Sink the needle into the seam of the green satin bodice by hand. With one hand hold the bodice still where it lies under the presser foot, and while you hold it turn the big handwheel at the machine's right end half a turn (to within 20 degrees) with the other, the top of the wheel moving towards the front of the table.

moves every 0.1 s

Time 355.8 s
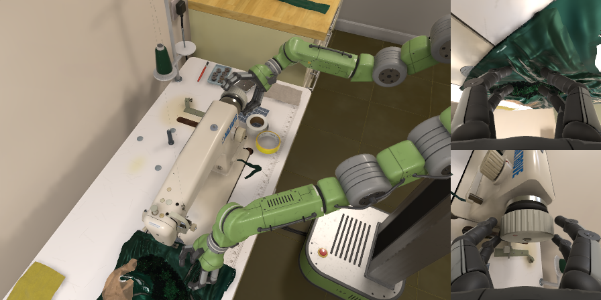C554 R508696449425545451438426527095t519445646i518556647m482555647r482445646e630666454 L477734316453585477545501410046t518531647i518469646m482469647r482531647e578657345

R497497502483500461500e455470517
R497497502483500462500
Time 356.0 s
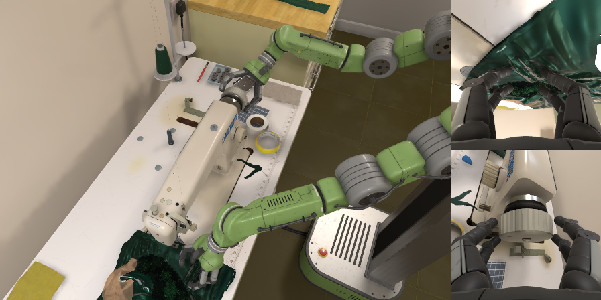C554 R508696450440557445421450535094t518445646i518555647m482555647r482445646e621660457 L477734316453585477544500410046t518531647i518469646m482469647r482531647e578657345

R497499502484500463500
R498498501488500470500
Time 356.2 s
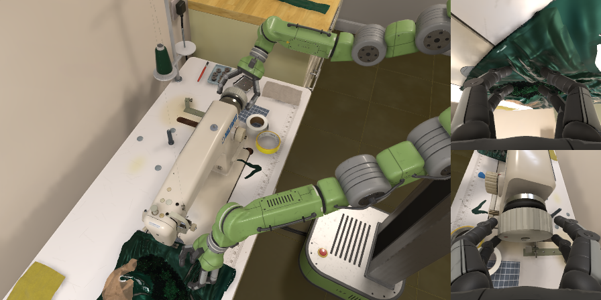C554 R508696450455564438411475539094t518445646i518555647m482555647r482445646e611651462 L477734316453585477544500410046t519531647i518469646m482469647r482531647e578657345

R499498500492500479500 Li500494502
R501499500496500489500
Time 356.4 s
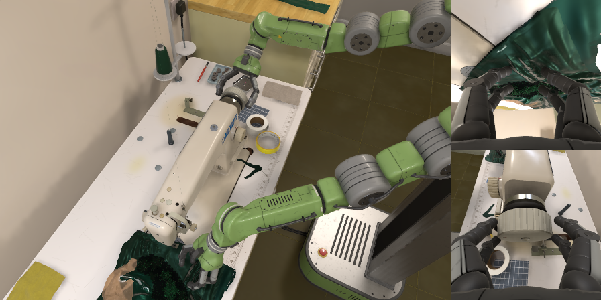C554 R508696450463566435409489540094t518445646i518555647m482555647r482445646e604643464 L476734316453586477544500410046t519532647i518469646m482469647r482531647e578657345

hold
R502500500500500499500
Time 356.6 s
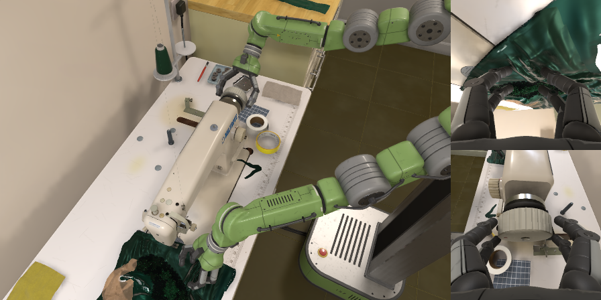C554 R508696450464567434409490540094t518445646i518555647m482555647r482445646e602641465 L476734316453585477544500410046t519531647i518469647m482469647r482531647e578657345

R501499499 Lt500499500
Lt500499500
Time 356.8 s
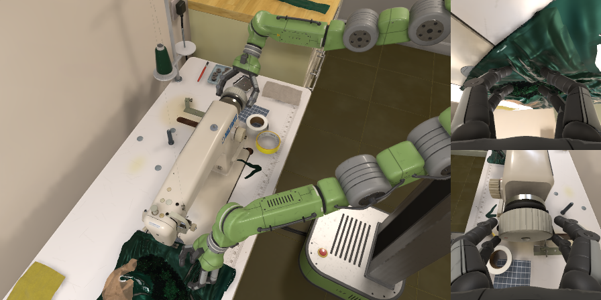C554 R508696450464567434409491540094t518445646i518555647m482555647r482445646e602641465 L477734316453585477544501410046t519531647i518469647m482469647r482531647e578657345

Rt500502500i500499500m500499500r500502500
Rt500507500i500493500m500493500r500508500
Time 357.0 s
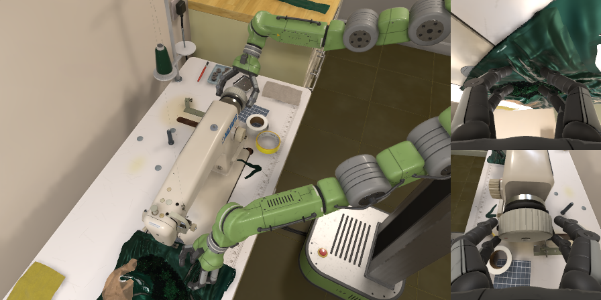C554 R508696450464567434409490540092t518446646i518555647m482555647r482446646e602641465 L477734316453585477544501410046t519531647i518469647m482469647r482531647e578657345

R501500500500500501500t500512500i500488500m500488500r500513500
Rt500506500i500488500m500488500r500513500
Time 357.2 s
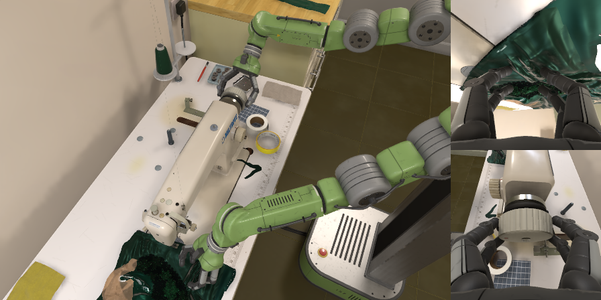C554 R508696450464566434409490540084t518450646i518550646m482547647r482454646e602641465 L477734316453585477544501410046t519531647i518469647m482469647r482531647e578657345

R500499500501500501500t500499500i500497500m500498500r500503500
R500499500502500503500t500512500i500479499m500483499r500517499
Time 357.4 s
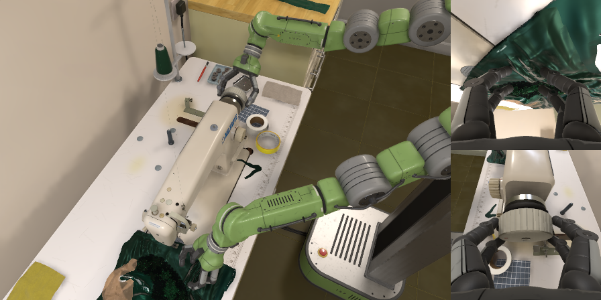C554 R508696450464567435409489540085t518449646i518550646m482546647r482453646e602641465 L477734316453585477544501410046t519531647i518469647m482469647r482531647e578657345

R501500500502500506500t500525498i500462494m500467494r500534494
R502500500505500512500t500531496i500455490m500460491r500543490
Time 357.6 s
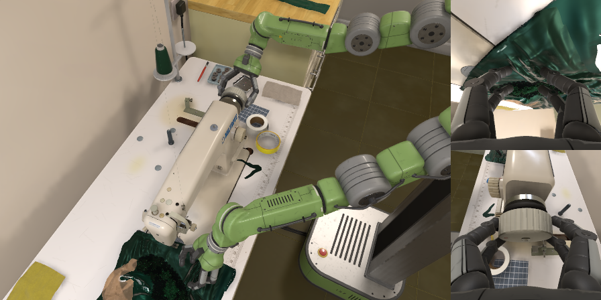C554 R508696450460566436409484539081t518450647i518548647m482544647r482455646e604644464 L477734316453585478544501410046t519531647i518469647m482469647r482531647e578657345

R502500499508500518500 Li500493501
R503500499510500524500
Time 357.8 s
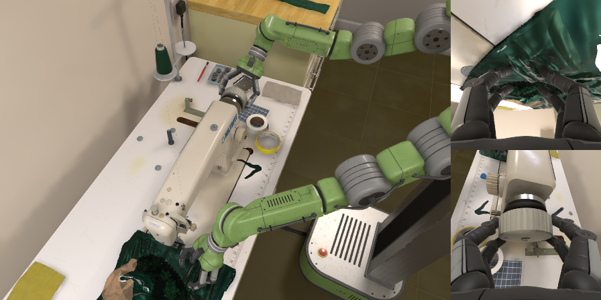C554 R508696450451564440413469538081t518451646i518548647m482544647r482455646e609650462 L477734316453586478544501410046t519531646i518469647m482469647r482531647e578657345

R503501499512500528500
R504501498513500530500
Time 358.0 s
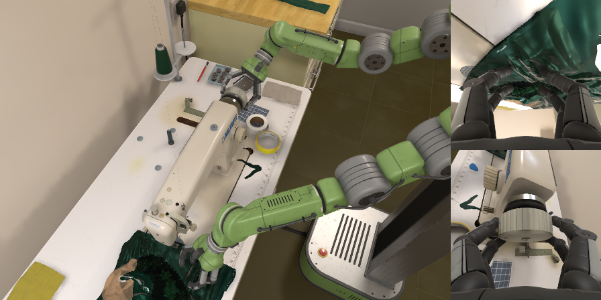C554 R508696450439557445421449534081t518451646i518548647m482544647r482456647e617657459 L477734316453586477544500410046t519530646i518469646m482469647r482531647e578657345

R504502498514500530500
R504502498513500530500
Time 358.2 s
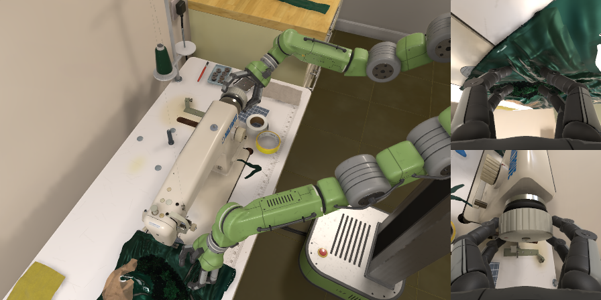C554 R508696450428548450434430528081t518451646i518548647m482544647r482456647e625663456 L476734316453586477544500410046t519531646i518469646m482469647r482531647e578657345

R504503498513500530500
R503503498513500531500
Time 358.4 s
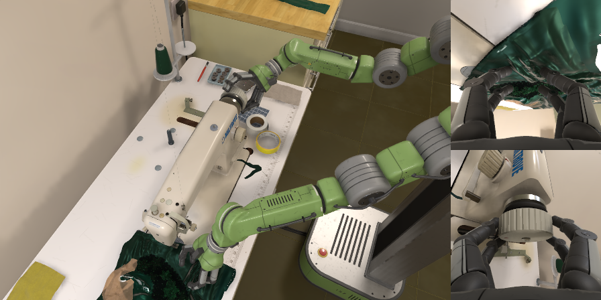C554 R508696450419535454451416521081t518451646i518548647m482544647r482456647e631667454 L476734316453586477544500410046t519531646i518469646m482469647r482531647e578657345

R503503498514500531500 Lt500500501
R503504498514500530500
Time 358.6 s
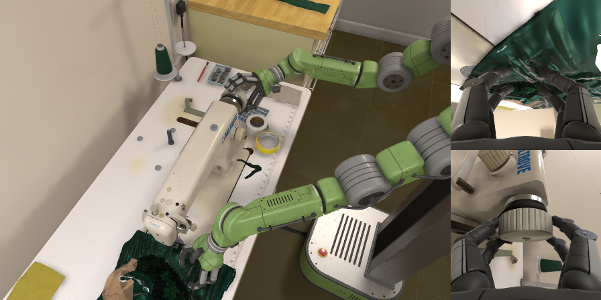C554 R508696450413521456471405513081t518451646i518548647m482544647r482456647e635670452 L477734316453585477544500410046t518530647i518469646m482469647r482531647e578657345

R503505498513500530500 Li500493502
R503505498513500529500 Li500494502
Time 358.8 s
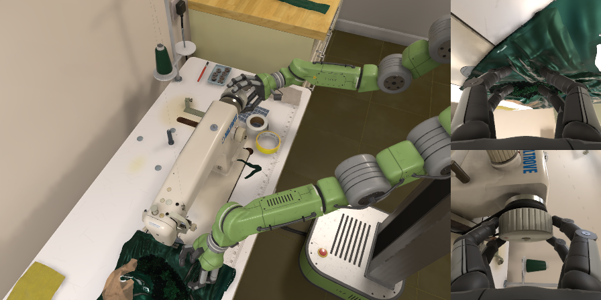C554 R508696450410506457491400504081t518451646i518548647m482544647r482456647e635671452 L477734316453585477545500410046t518530647i518468647m482469647r482531647e578657345

R502506498513501528500e484492505
R502505499510501523500 Lt500501500
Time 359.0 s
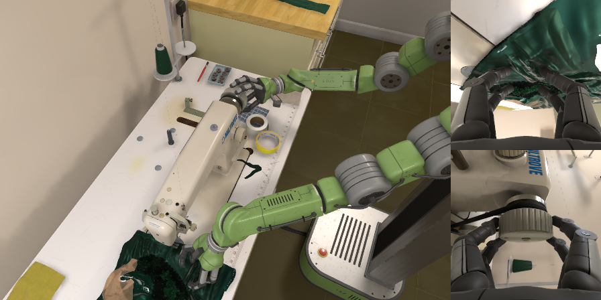C554 R508696450410492458511401496081t518451646i518548647m482544647r482456647e633670453 L477733316453585477544500410046t518530647i518468647m482469647r482531647e578657345

R502505499507501516500
R502504499504500508500 Lt500501499
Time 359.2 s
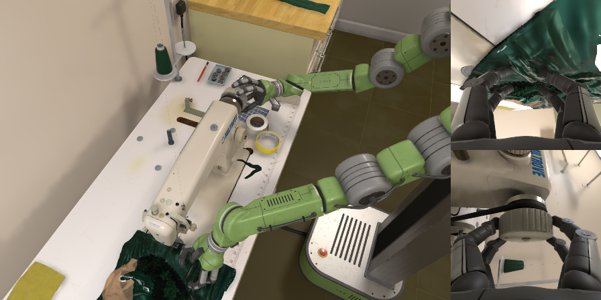C554 R508696450411485458520402492081t518451646i518548647m482544647r482456647e628668454 L477733316453585477544501410046t518531647i518468647m482469647r482531647e578657345

R502503499502500503500
Li500495501
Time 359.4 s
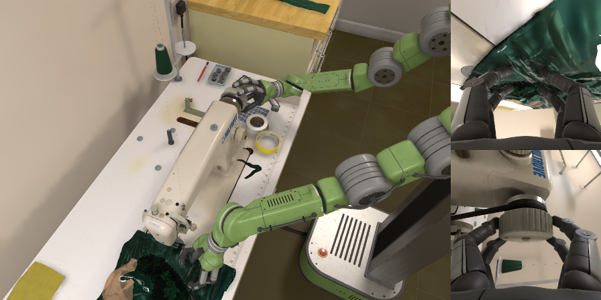C554 R508696450411484457522403491081t518451646i518548647m482544647r482456647e627667455 L477734316453585478544501410047t518531646i518469647m482469647r482531647e578657345

hold
Rt500525498i500459492m500464492r500537492 Lt500501500i500493501m500498500r500501500
Rt500512500i500481499m500483499r500517499 L504500500t500507501i500487501m500493500r500507500
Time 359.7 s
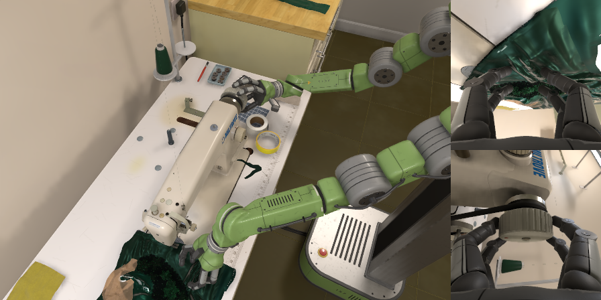C554 R508696450411484457522403491081t518451646i518548647m482544647r482456647e627667455 L477734316453585478544501410048t518532646i518468647m482468647r482532647e578657345

R503503499t500499500i500500501m500500501r500500501 L505492500t500514500i500480500m500488500r500512500
R505503500i500501500m500501500r500499500 L509481497t500511500i500480499r500510500
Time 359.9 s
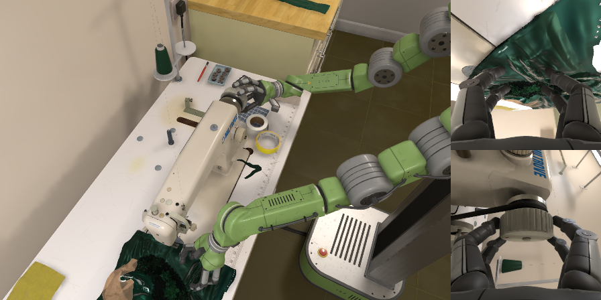C554 R508696450411484457522403491084t518451647i518551647m482547648r482455647e627667455 L478732316454586478544500410071t518541647i518455647m482461647r482539647e579657345

R509503502t500498500m500500499r500498500 L514470494t500505500i500494499
R517503506t500497500i500500499m500500499r500497500 L521468492i500504500
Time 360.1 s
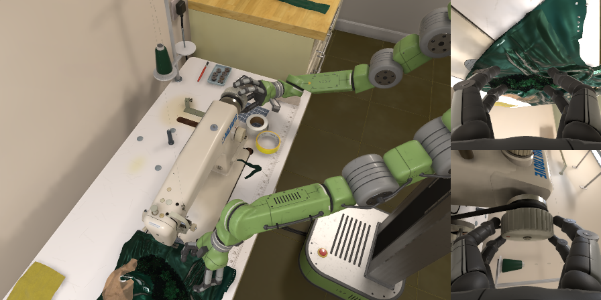C554 R509697450411484457521403491086t518450646i518552647m482550647r482454647e628668455 L481726314454586477545500410077t518544647i518450647m482458647r482542647e583657345

R526503510t500496500i500502500m500501500r500496500 L524471491i500507500
R532500514t500492500i500508500m500509500r500489500 L522478492
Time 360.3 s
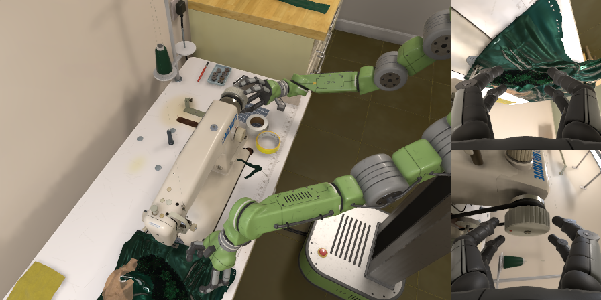C554 R515698452411485457521403491090t518447647i518553647m482550647r482451647e633670454 L486720312453586477544500410073t518543647i518455647m482457647r482542647e588657346

R532496515t500488500i500513500m500514500r500485499 L516486494i500503500
R527496513m500512499r500487499 L508493497
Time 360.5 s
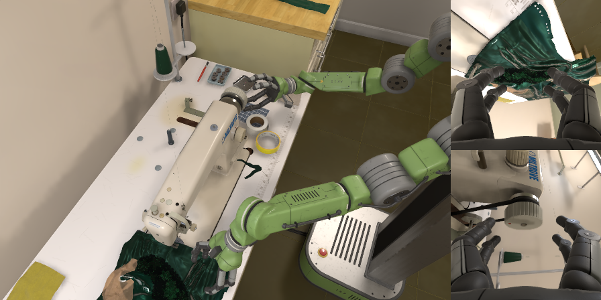C554 R522697456411485458521403491106t518439647i518561647m482559647r482442647e640673453 L488718312453586477544500410071t518543647i518456647m482457647r482542647e591658346

R518497508i500505500 L503498499
R509498504
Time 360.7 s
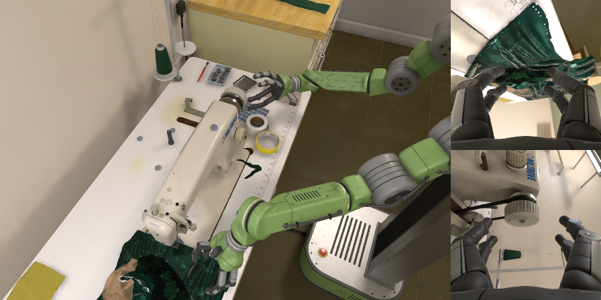C554 R525696457411485458521403491112t518436647i518564647m482563646r482437646e644674453 L489717311454586477544500410071t518543647i518457647m482457647r482542647e592658346

hold
R502499501m500501500 L501499500
